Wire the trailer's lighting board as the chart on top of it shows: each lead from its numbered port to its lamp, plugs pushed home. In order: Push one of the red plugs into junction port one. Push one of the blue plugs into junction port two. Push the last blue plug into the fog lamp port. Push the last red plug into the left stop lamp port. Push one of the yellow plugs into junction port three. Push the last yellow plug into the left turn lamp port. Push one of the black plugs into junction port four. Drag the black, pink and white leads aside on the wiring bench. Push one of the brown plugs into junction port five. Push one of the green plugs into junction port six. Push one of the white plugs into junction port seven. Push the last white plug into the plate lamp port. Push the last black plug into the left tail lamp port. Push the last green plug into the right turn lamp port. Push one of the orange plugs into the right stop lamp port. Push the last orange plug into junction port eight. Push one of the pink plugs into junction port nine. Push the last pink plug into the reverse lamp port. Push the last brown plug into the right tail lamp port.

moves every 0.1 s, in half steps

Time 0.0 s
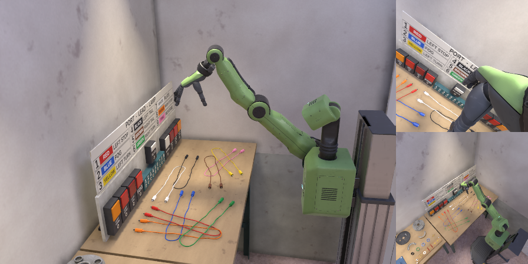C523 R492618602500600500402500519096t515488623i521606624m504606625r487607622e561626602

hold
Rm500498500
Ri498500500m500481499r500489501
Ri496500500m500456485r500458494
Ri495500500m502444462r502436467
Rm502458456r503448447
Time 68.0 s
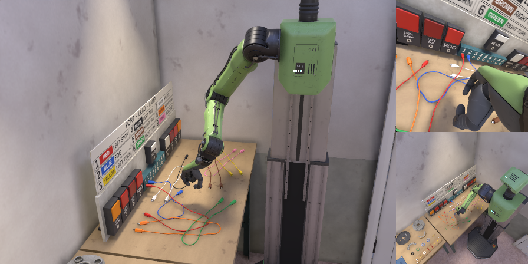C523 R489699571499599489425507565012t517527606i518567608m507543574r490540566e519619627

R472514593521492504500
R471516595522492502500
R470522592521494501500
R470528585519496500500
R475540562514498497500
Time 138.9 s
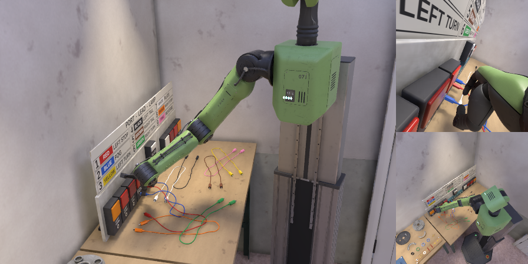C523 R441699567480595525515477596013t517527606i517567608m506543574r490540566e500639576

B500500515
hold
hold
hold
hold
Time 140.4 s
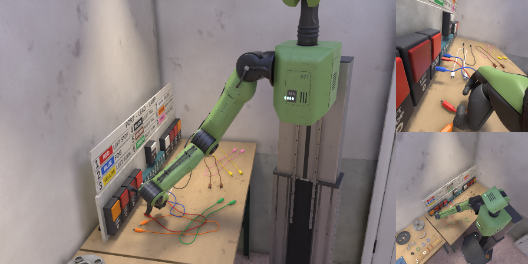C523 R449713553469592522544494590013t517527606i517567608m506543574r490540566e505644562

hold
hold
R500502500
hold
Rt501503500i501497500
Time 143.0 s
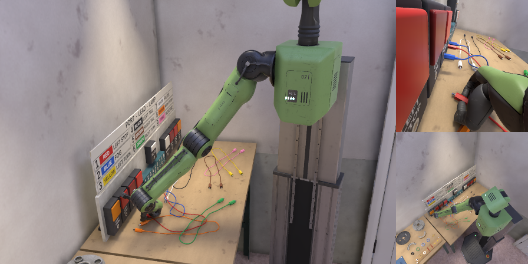C523 R443724555472594519548497587002t518534605i518559608m506543574r490540566e498640549

Rt500505497i501494496m500500497r500500497
Rm500500497r500500497
R504498505502500501500t500506498i501493497m500500497r500500497
R505492503503500502500i501494498m500500497r500500497
R503480502504498505500t500505499i501495499m500500497r500500497
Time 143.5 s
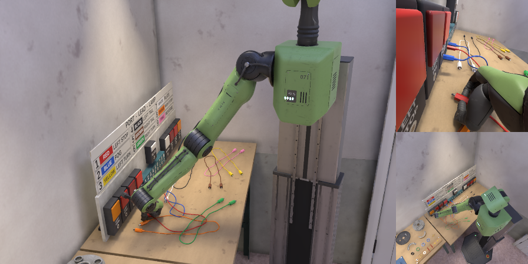C523 R443723556471594520548496587001t518535605i519557607m506543569r490540561e499641551

R500470500503498507500t500502499i500497499m500500497r500500497
R499466502503498507500t500502499i500498499m500500497r500501497
R501466503504498505500m500500497
R502470501504498505500m500501498r500501499
R503476499502498504500r500501499
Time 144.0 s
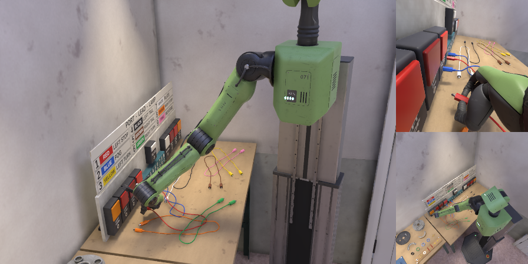C523 R443715556465591522547496588001t518535605i518558608m506544565r490541558e502642560

R502486501r500501500
hold
hold
hold
R503478488501496498500t501504498i501494497
R507456469500492496500t501508497i502491496
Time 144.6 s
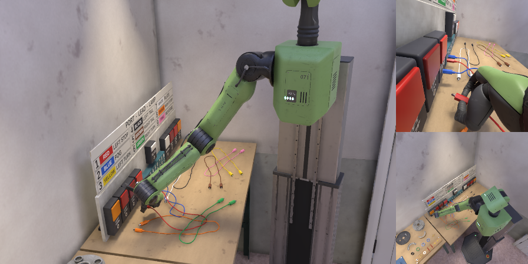C523 R443712555465591522545495589001t518535605i518558608m506544565r490542558e502643562

R516450449492480497500t501508496i502491495m500500499r500501499
R520460435484468499500t501511495i502490495
R508496442479464499500t502513493i502488493m500501498r500501498
R487532457481468497500t502515492i502486492
R465544480488480497500t502516491i503484490
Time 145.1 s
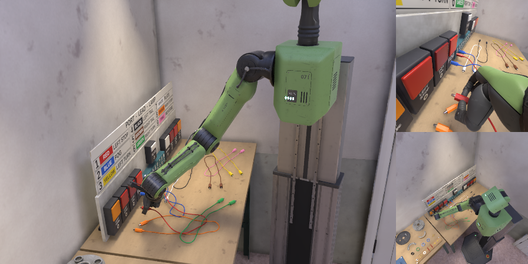C523 R445707540464593501520507598000t518536605i519557607m506545563r490543556e506644565

R453538499494492499500t503518490i504483489
R456524506497498501500t503519489i503482488
R471512505t503520488i504481488
R486504503499500502500
R496500502t503519489i504482489
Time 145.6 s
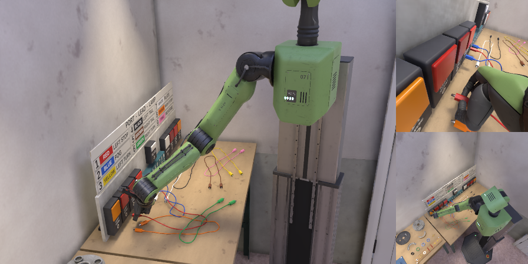C523 R435714540465593496517510598000t518536605i519556607m506545563r490543556e502643561

Rt503515493i503486492m500500499r500500499
Rt502510496i502490495m500500498r500501499
R498500499t502509496i502491495m500500499r500500499
R493500500502508497500
R485498502504514493500r500500501
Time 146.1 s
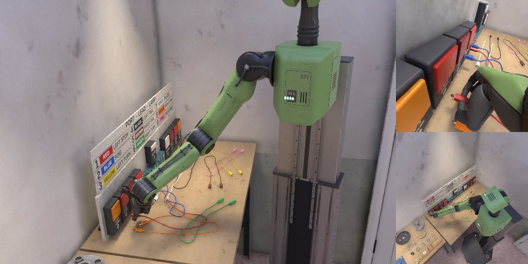C523 R435714541465594498519509598001t518535606i519557608m506545562r490544555e501642559

R483498501504510493500
R486500503
R488500504500500500500
R486498503499500502500
R487498501
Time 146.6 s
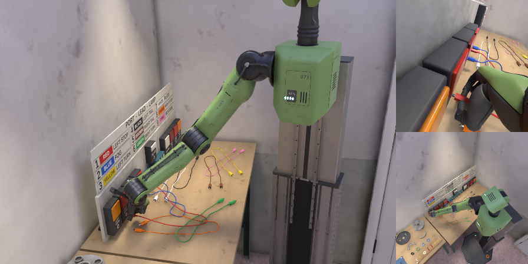C523 R431714541468595500524508597001t518535606i519557608m506545562r490544556e497639553

R486498500499500502500t502511495i501489494m500500501r500499500
R483498501t503513493i502487492
R480498502t503515492i503485491
Rt504517491i504484490
Rt504518490i504482488
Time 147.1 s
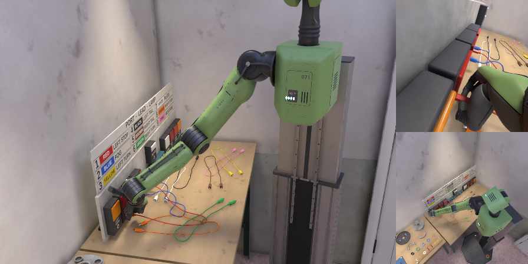C523 R429713542467595500524508597000t517536605i519557608m506545563r490543556e496638552

Rt505520488i505480486
Ri505480486
R486500500
R483500501
R481500500497500501500
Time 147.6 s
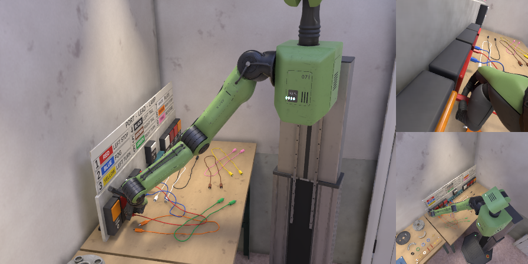C523 R429713542467594500524509597000t517536605i518557608m506545563r490543556e496638552

R478498501
R479498499
R479496499497498501500
R478496498t504519489
hold
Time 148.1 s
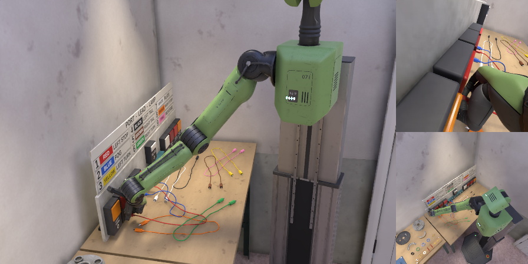C523 R428714542467594499524509597000t516537604i518557608m506545563r490543556e495637551

hold
hold
hold
R489498498t503510495i503488494
R498500499500500500500t501500500i500499500
R498500499t499499500i498501500
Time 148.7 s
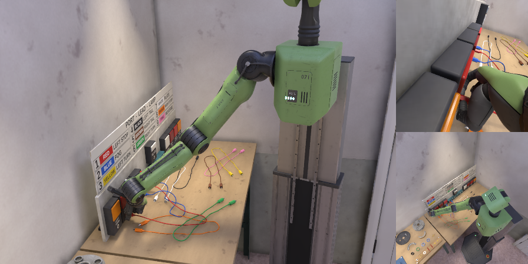C523 R428714542467594500525509596001t516536605i522558609m506545563r490543556e496638552

R497496498t499497501i494502499
R508486498503498499500t500496501i498502499
R520472498506498499500t501492501i499507499m500499503r500499502
R533452497510500499500i499508499m500499506r500499505
R544438497510498499500t502496500i499505499r500499505
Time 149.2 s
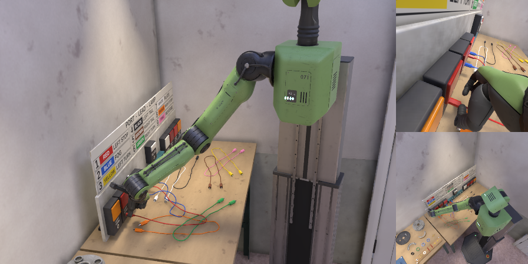C523 R433706541467594504524504597012t515528606i518567608m506544567r490542559e497640557

R550442499507482500500t502499501m500500506r500499505
R554456503504462498500i500499500m500500505r500499505
R552478507500444496500m500499505r500499505
R547496508498434496500
R542508508496432495500
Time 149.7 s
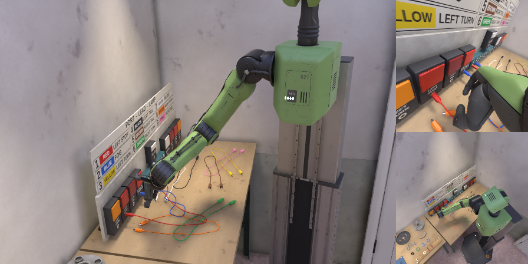C523 R446698542470595491478503598012t517528607i517567608m506543574r490541566e506642579

R539512506499432494500
R540514504500432493500
R540514504500432493500
R542512505501432494500
R543512506501432494500
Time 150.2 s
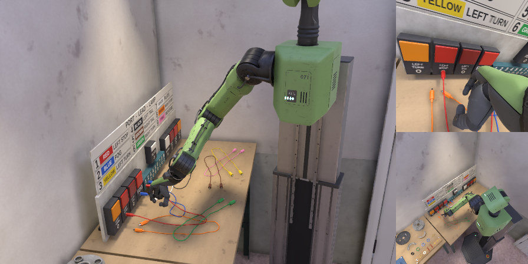C523 R458701543487596477424505564012t517528607i517567608m506543574r490541566e512633601

R545512504501434494500
R543510503501438494500
R536508503501448494500
R528506504502462497500
R518504502501480498500
